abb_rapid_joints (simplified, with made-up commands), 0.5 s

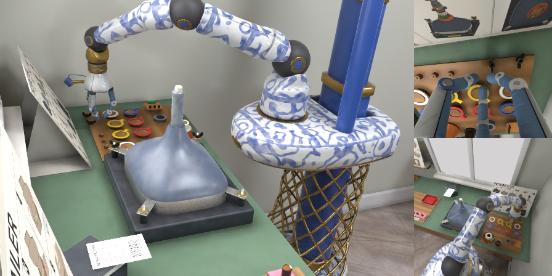R joints 8 63 -42 70 42 62 74, 569 -288 43, 0 0 -100, -59 -81 0, 19, tips 0 -18 146, 15 8 146, -15 9 146. Torso joints 495. Base. Camera 832 1135 711, -37 -81 -46, -92 38 8
MoveAbsJ [7.7,63.3,-41.5,69.8,42.3,61.7,73.6], v10, fine, tool0;
g_MoveTo 18.7;
Set_thumb [0.0,-17.7,146.3];
Set_index [15.0,8.4,146.0];
Set_middle [-14.9,8.6,146.3];
Set_torso [495.3];
Set_base [0.0,0.0,0.0];

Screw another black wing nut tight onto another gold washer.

MoveAbsJ [7.7,63.3,-41.5,69.7,42.3,61.7,73.6], v40, fine, tool0;
g_MoveTo 19.3;
Set_thumb [0.0,-17.8,146.3];
Set_index [15.3,8.7,146.2];
Set_middle [-15.4,8.8,146.2];
Set_base [10.2,-15.2,-0.1];
